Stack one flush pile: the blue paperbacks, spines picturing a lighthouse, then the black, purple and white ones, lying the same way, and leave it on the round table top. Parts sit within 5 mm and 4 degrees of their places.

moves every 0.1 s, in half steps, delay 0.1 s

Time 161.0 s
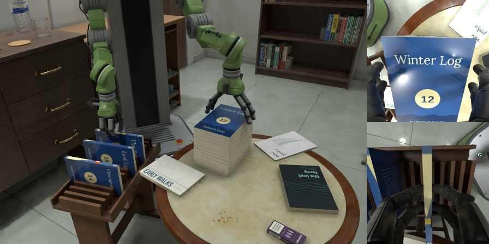C529 R431652510500600500531500595007t518489646i518512646m482512646r482489646e413577584 L544628495499600499583500444126t519584641i518417641m482417642r482583641e521563569

R500494502 L498490500
R500486502 L499476502
R500474500 L497464503501500504500
R498462500 L493460504503500512500
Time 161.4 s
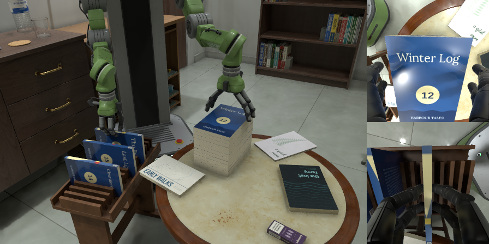C529 R431650510500600500531500595007t518489646i518512646m482512646r482489646e413577584 L544625495499600499583500444126t519583641i518417641m482417641r482583641e521563570

R499448502 L484460508505498519500
R500436502 L472466511506496525500
R504424499 L465472515507498529500
R506414499 L460474514507498529500
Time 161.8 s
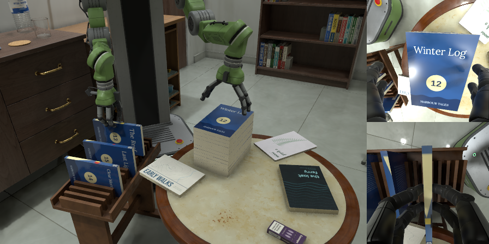C529 R431638510500600500531500595007t518489646i518512646m482512646r482489646e413576585 L539617497484599502583514446126t519583641i518417641m482417641r482583641e523559569

R525410492 L460478514507496529500
R553412482 L460480514510496530500
R571416478500496500500 L463482516510498532500
R573424477498486500500 L464482513508498531500
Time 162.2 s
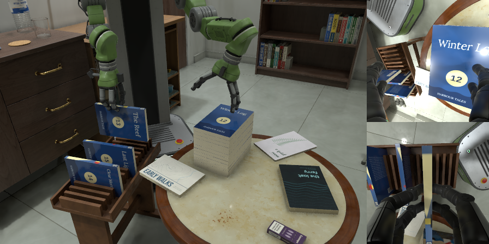C529 R439619507500600499531501595007t518489646i518512646m482512646r482489646e414571581 L529613500463593507578535449126t519583641i518417641m482417641r482583641e525556568

R561436482494472501500 L464482513508496531500
R543452491490458502500 L465482515508496531500e511494495
R531464498488448503500e505494497 L465482515508496531500e511494495
R525470500488444503500 L464482513508496531500
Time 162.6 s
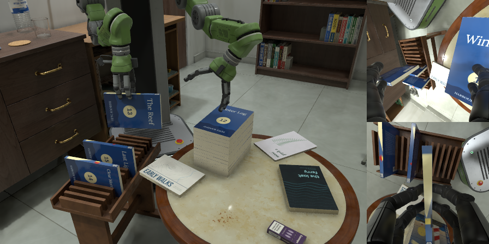C529 R451607504499600494507506600007t518489646i518512646m482512646r482489646e419566574 L521609502443581511569555454126t519583641i518417641m482417641r482583641e527553567

R523470500488444503500 L464482513508498531500
R523472502488444503500 L464484513507498529500
R521472503486444503500 L462486514507496529500
R521472503486444503500 L461488516508496531500
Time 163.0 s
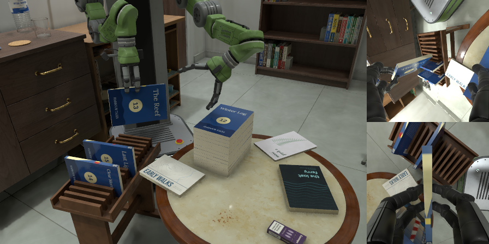C529 R456601503500599485464515592007t518489646i518512646m482512646r482489646e419565576 L513605505426566514556572459126t519583641i518417641m482417641r482583641e529551566

R519474503488444503500 L460488514506496531500
R521474503488444503500 L458490513507496529500
R521472503488446503500 L456492513507498529500
R521470501488446503500t500522488i500466479 L454494514507498529500
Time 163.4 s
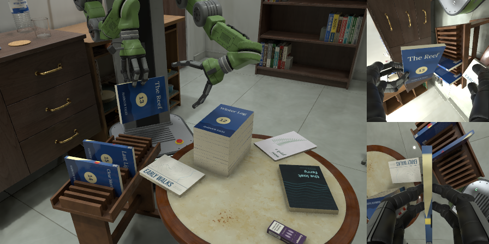C529 R461596503506597477429520567007t518489646i518512646m482512646r482489646e419564578 L503602508413546515539585465126t519583641i518417641m482417641r482583641e529550566

R521470503486444503500 L454496514506496525500
R523470502486446502500 L458500513505496521500
R523470502490452501500 L462502512505498519500
R519472503492460502500 L467504507502498516500
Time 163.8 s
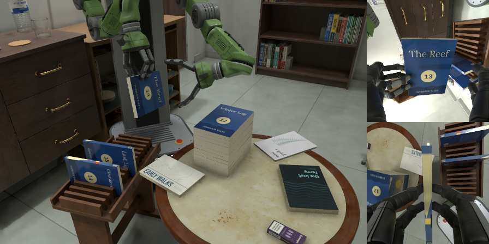C529 R467589503515595472406523526007t518489646i518512646m482512646r482489646e418562579 L493602510405527515522593470126t519583641i518417641m482417641r482583641e527552566

R513482503494474501500 L476504504501498510500
R506490500e499484502 L491502504501500504500e498506500
Re499488502 L499498502e501500498
hold
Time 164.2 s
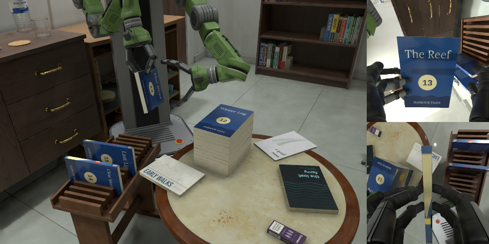C529 R469586503518594471404523515007t518489646i518512646m482512646r482489646e418560579 L490602511404522514517594470126t519583641i518417641m482417641r482583641e526554567

R499498502500500500500
hold
hold
L477504506
L457510509
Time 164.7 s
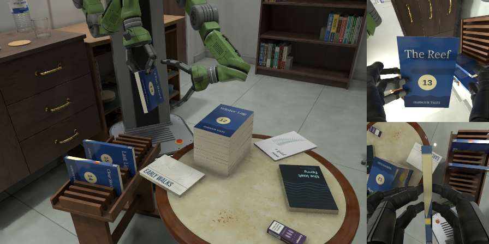C529 R469586503518594471404523515007t518489646i518512646m482512646r482489646e418560579 L488603511404523514518594471126t519583641i518417641m482417641r482583641e525554567

R499498502 L451510510
L453510508
L461508508
L475506506t500498501i500504502m500504502r500499501
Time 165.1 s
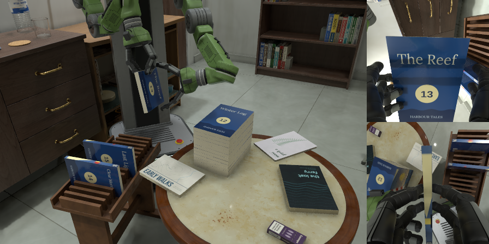C529 R469587503518594471404523515007t518489646i518512646m482512646r482489646e418560579 L479605512404523515518594471126t519583641i518417641m482417641r482583641e520558570

L486502503t500493505i500509505m500509505r500494504
Lt500489506i500512505m500513505r500490506
Lt500490504i500511503m500511503r500489504
Lt500495501i500498499m500498499r500489502
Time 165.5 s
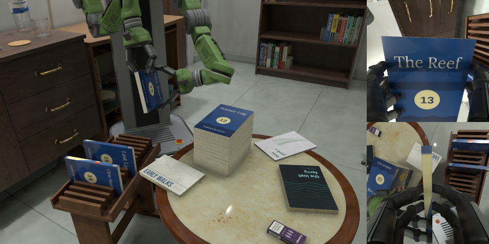C529 R469587503518594471404523515007t518489646i518512646m482512646r482489646e418560579 L476605512404523515518594470126t519576645i518424645m482424645r482577645e519559571

Lt500495502i500512505m500512505r500488504
Lt500484504i500530508m500530508r500474507
Lt500476505i500548507m500548507r500461507
R500498502t500517492i500474486m500474486r500526486 Li500544507m500544507r500460507
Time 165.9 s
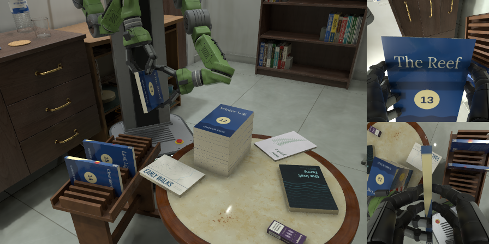C529 R469587503518594471404523515007t518489646i518512646m482512646r482489646e418560579 L476605512404523514518594470126t519575645i518425646m482425645r482575645e519559571

Rt500506497i500490496m500490496r500509496 Lt500475506i500542506r500459507
Rt500499500i500501500m500501500r500499500 Lt500474506m500541506
Rt500499500m500501500r500499500
Rt500499500i500501500m500501500r500499500
Rt500498500i500501500m500501500r500498500
Rt500497499i500503499m500502499r500497499
Rm500502499
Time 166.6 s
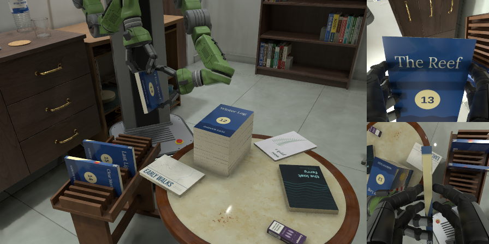C529 R469586503518594471404523515014t518485646i518515647m482516647r482486647e418560579 L476606513404522514518594471126t519575645i518427646m482426646r482575645e519559571

Rt500499500r500498500
Rm500501500
R499496502t500499501i500500501r500498501
R494474510
R487456514t500501500m500499500r500501500 L502498501
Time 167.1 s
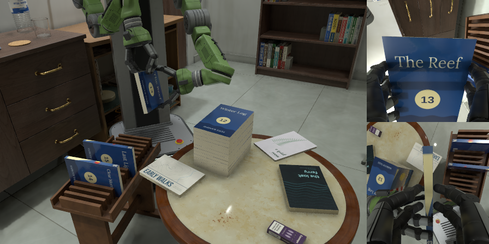C529 R469586503518594471404523515018t518484646i518518646m482517646r482483647e418560579 L476606512404523515518594471126t519575645i518427646m482426646r482575645e519559571

R471474501502508500500t500503499i500496498m500497499r500505498 L516496498500500498500
R458506482504518499500t500510497i500487495m500487496r500515495 L531494494499500494500
R448536466506530499500t500501500i500497499m500498500r500503499 L548492488497502486500
R442552457510542498500t500506498i500490497m500491497r500509497 L562490484494504477500
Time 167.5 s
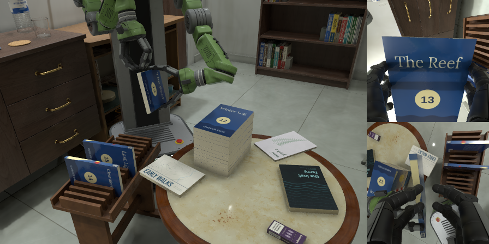C529 R462583502516594471406523524006t518489645i518511644m482511644r482491644e417559579 L481605511405526515521593470126t519575645i518427646m482426646r482575645e521557569

R441558455512550497500t500495502i500506503m500506503r500493503 L572488482489504466500
R443558457510552498500m500505502 L576488483488504460500
R444556459510552498500 L576486483489504457500
R446554460510554498500 L576486481489506455500
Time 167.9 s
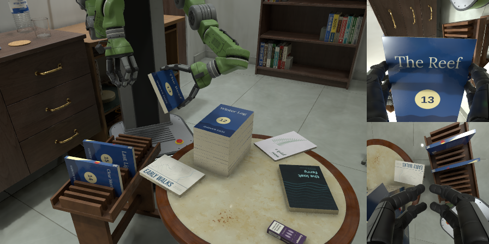C529 R449596492508597476422522559012t518486646i518514646m482514646r482487646e417563574 L498604507415551514543583464126t519575645i518427646m482426646r482575645e525552568

R448552460510554498500 L572488482488506454500
R448550460512554497500r500499500 L570488482488506454500t500472506i500540506m500540506
R449550462512554497500 L568490485488506454500
R449550462510554498500 L568488483488506454500
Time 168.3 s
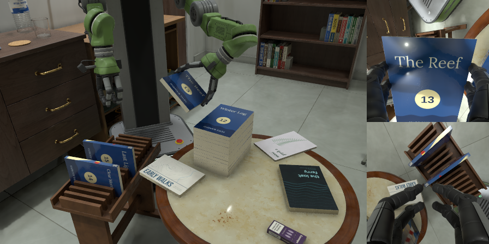C529 R439607484503598482448517584015t518485647i518515647m482515646r482485647e418564567 L512603504434574513564564457126t519575645i518427646m482426646r482575645e526550568

R448552460510554498500 L568490485488506454500
R446552458509554496500 L570494484488506454500
R443554457509552496500 L570506484489506455500
R443558457510552498500 L568518483489504455500
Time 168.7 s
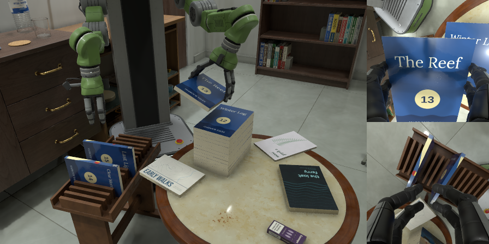C529 R426620473500600491492509599015t518485647i518515647m482515646r482485647e416565554 L531602499468595507580531449126t519575645i518426646m482426646r482575645e525551567

R448564458510550498500 L558538485490504459500
R451570463508544498500 L546554488491506463500
R467568475504530499500 L528560495491504473500
R482560488500518500500 L512550499494502485500
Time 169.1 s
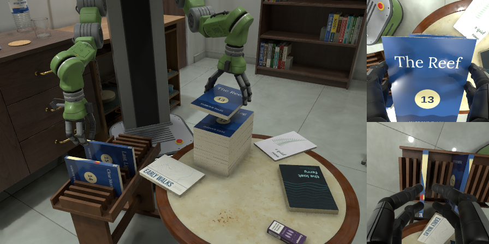C529 R416633465500600499524501597015t518485647i518515647m482515646r482485647e413563543 L543610496493600502584507446126t519575645i518426646m482426646r482575645e523557568

R493534498498508500500 L503530503
hold
hold
hold
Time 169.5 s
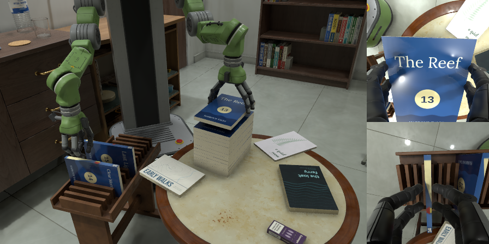C529 R413642464500600500532500595015t518485647i518515647m482515646r482485647e413563540 L545618496500600500583500445126t519575645i518426646m482426646r482575645e522560569

R506518500 L498510500498500499500
R510536499 L498524499496500499500
R508538500 L498526500
R506530500 L500520500
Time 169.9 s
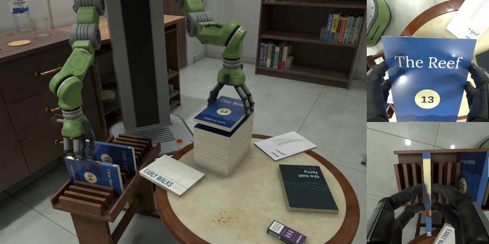C529 R414646463500600500532500595015t518485647i518515647m482515646r482485647e413563538 L544621495500600499583499445126t519575645i518426646m482426646r482575645e521561570

R506522500 L499514502
R504514501t500503500i500497500m500498500r500503500 L499510502t500479505i500530506m500530506r500470506
Rt500505500i500495500m500496500r500505500 Lt500493502i500510503m500510503r500490503
R500500502500500498500t500505500i500495500m500495500r500505500 Lt500501500i500499500m500499500r500501500
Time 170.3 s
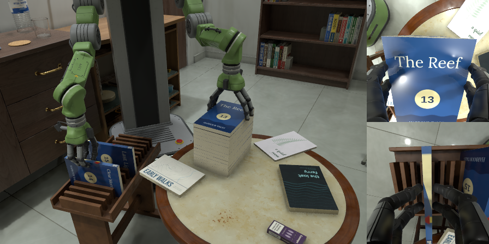C529 R416651463500600500532500595014t518485647i518515647m482515646r482485647e414562536 L544625495501600499583499445126t519575645i518426646m482426646r482575645e521562570

Rt500501499i500498499m500499499r500502499 Lt500501500i500499500m500499500r500501500
R499498502t500510495i500485493m500486493r500514493 Lt500502500i500499500m500499500r500501500
Rt500519490i500473485m500474486r500527485 Lt500502500i500499500m500499500r500501500
Rt500524486i500466479m500467480r500534479 Lt500504498i500496498m500496498r500504498
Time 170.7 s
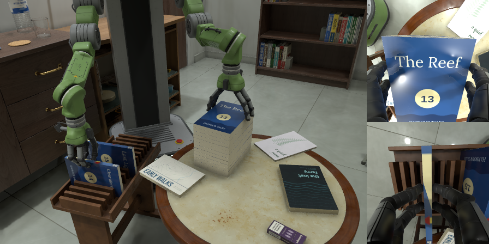C529 R416652463500600500532500595010t518487647i518513647m482513646r482487647e413562536 L544625495500600498583499445126t519578645i518424645m482423645r482577644e521562570

Rt500523487m500468481r500533480 Lt500506496i500493496m500493496r500507496
Ri500467480r500532481 Lt500504497r500505497
Rt500522488 Li500496498m500497498
Li500499499
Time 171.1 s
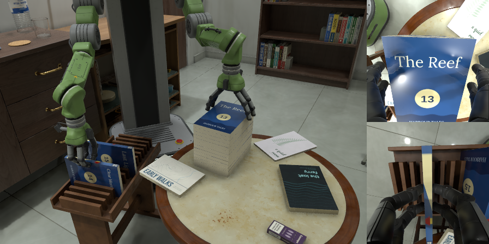C529 R416652463500600500532500595007t518489645i518512646m482512645r482489646e413562536 L544625495500600498583499445126t519583641i518417642m482417642r482583641e521562570

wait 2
Lt500499500
R500494502 L500496502
R500488502 L500484502
R500480502 L499470502500500502500r500499500
R500466502 L495460505502500508500
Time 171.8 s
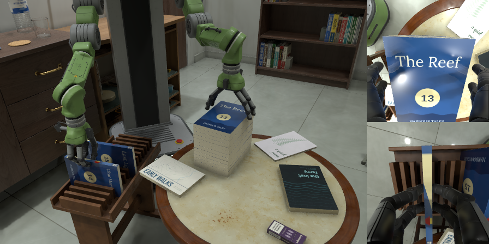C529 R416650463500600500532500595007t518489646i518512646m482512645r482489646e413562537 L544623495500600498583499445126t519583641i518417641m482417642r482583641e521562570

R500454502 L489458507504498517500
R500442502 L478462510506498523500
R500432502 L468470512507498527500
R500420502 L462476514507496529500
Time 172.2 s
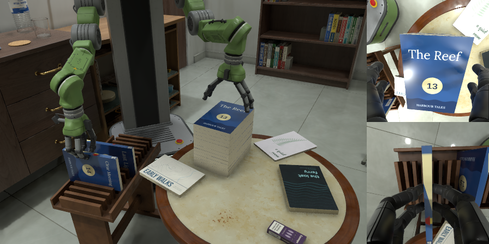C529 R416640463500600499532500595007t518489646i518512646m482512645r482489646e413562540 L540615496487599501583512446126t519583641i518417641m482417642r482582641e523558569

R500412502e500494500 L460480514507496529500e510490491
R500400502 L461482516508498531500
R503394503500496502500 L463484516508498531500
R516400513497480503500 L463484516508496531500
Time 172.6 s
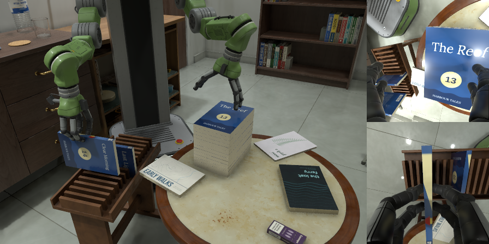C529 R416623463500600499532501595007t518489646i518512646m482512645r482489646e413562541 L532611499468595505580530448126t519583641i518417641m482417642r482582641e525556568

R534416528494464501500 L463484516508496531500
R550440541493452504500 L464484513508498531500
R559462547491448504500 L466484513508498531500
R561474546491446504500 L467484515508496531500
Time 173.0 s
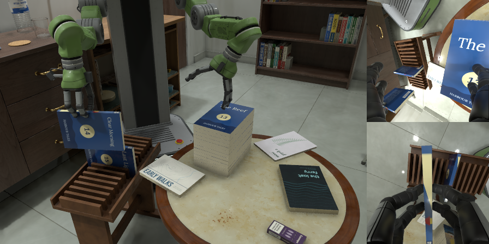C529 R422605468499600493509507599007t518489645i518512646m482512645r482489646e416559548 L523607502448585510572550453126t519583641i518417641m482417642r482582641e527553568

R559474545490446502500 L465486515508496531500
R557474545490446502500 L462486514508496531500
R555476544488446503500 L462486514506498530500
R554478542488446503500 L462488514506498530500
